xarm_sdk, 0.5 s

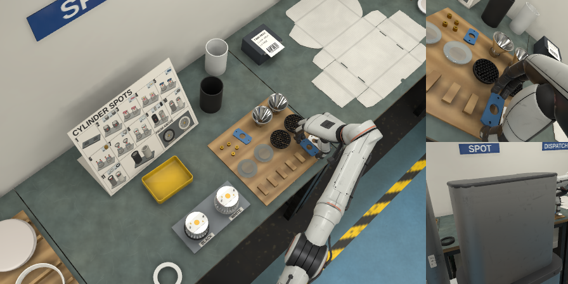R 341 -713 44, 0 0 -100, 99 -14 0, 66, tips 21 22 177, 33 109 178, 9 110 178, -15 60 79, -31 59 72. Base. Camera 156 124 1566, 27 -36 -89, -75 -66 4
arm.set_servo_cartesian([340.8, -712.6, 44.5, -179.9, 0.0, 81.8])
arm.set_gripper_position(410)
arm.move_thumb(21.4, 22.4, 176.7)
arm.move_index(33.5, 109.3, 177.9)
arm.move_middle(8.9, 109.5, 177.9)
arm.move_ring(-14.6, 60.1, 79.5)
arm.move_little(-31.5, 59.2, 72.3)
base.move(0.0, 0.0, 0.0)

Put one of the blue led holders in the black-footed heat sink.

arm.set_servo_cartesian([355.0, -649.2, 91.2, -179.9, 0.3, 67.9])
arm.set_gripper_position(317)
arm.move_thumb(22.0, 33.0, 175.6)
arm.move_index(33.1, 104.8, 177.6)
arm.move_middle(8.9, 104.2, 176.9)
arm.move_ring(-14.9, 60.5, 79.1)
arm.move_little(-30.5, 59.2, 72.9)
